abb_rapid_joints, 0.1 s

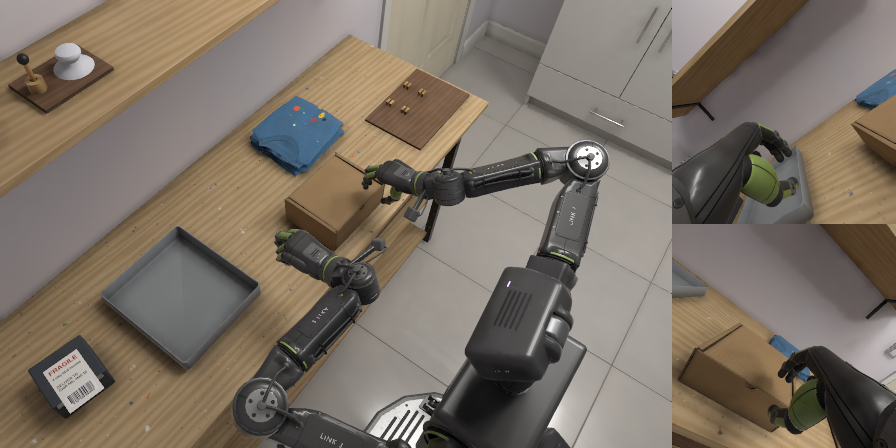R joints -27 114 33 127 50 -50 78, 501 -293 921, 39 -1 -92, 92 -3 39, 41, tips 16 19 124, 23 75 125, 6 76 126, -10 41 63, -21 39 58. L joints 104 21 -87 114 34 -93 89, 532 -1 974, 56 -1 -83, -83 1 -56, 29, tips 15 -24 124, 24 -69 126, 6 -69 126, -10 -40 66, -21 -39 59. Torso joints 232. Base. Camera 83 477 2015, 33 -47 -82, -80 -61 3
T_ROB_R: MoveAbsJ [-27.2,114.4,32.6,127.2,49.9,-49.9,77.6], vmax, fine, tool0;
T_ROB_R: g_MoveTo 41.2;
T_ROB_R: Set_thumb [15.6,19.3,124.0];
T_ROB_R: Set_index [23.4,74.9,124.7];
T_ROB_R: Set_middle [5.8,76.0,125.7];
T_ROB_R: Set_ring [-9.7,40.7,63.4];
T_ROB_R: Set_little [-21.4,39.4,57.5];
T_ROB_L: MoveAbsJ [103.7,20.7,-87.0,113.9,33.9,-93.1,89.4], vmax, fine, tool0;
T_ROB_L: g_MoveTo 29.4;
T_ROB_L: Set_thumb [15.0,-24.5,124.2];
T_ROB_L: Set_index [24.2,-68.7,125.5];
T_ROB_L: Set_middle [6.4,-69.0,125.6];
T_ROB_L: Set_ring [-9.8,-40.1,65.9];
T_ROB_L: Set_little [-21.4,-39.0,59.3];
Set_torso [232.0];
Set_base [0.0,0.0,0.0];

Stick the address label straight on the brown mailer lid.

T_ROB_R: MoveAbsJ [-15.9,109.2,30.1,126.7,61.1,-52.5,64.7], vmax, fine, tool0;
T_ROB_R: g_MoveTo 43.3;
T_ROB_R: Set_thumb [15.6,18.1,124.0];
T_ROB_R: Set_index [23.4,75.5,124.7];
T_ROB_R: Set_middle [5.8,76.4,125.5];
T_ROB_R: Set_ring [-9.7,40.7,65.4];
T_ROB_R: Set_little [-21.4,39.4,58.5];
T_ROB_L: MoveAbsJ [103.7,20.7,-87.0,113.8,33.9,-93.0,89.3], vmax, fine, tool0;
T_ROB_L: g_MoveTo 29.7;
T_ROB_L: Set_thumb [15.5,-23.9,124.2];
T_ROB_L: Set_index [24.2,-68.8,125.5];
T_ROB_L: Set_middle [6.4,-69.0,125.5];
T_ROB_L: Set_ring [-9.8,-40.1,66.5];
T_ROB_L: Set_little [-20.7,-38.7,59.4];
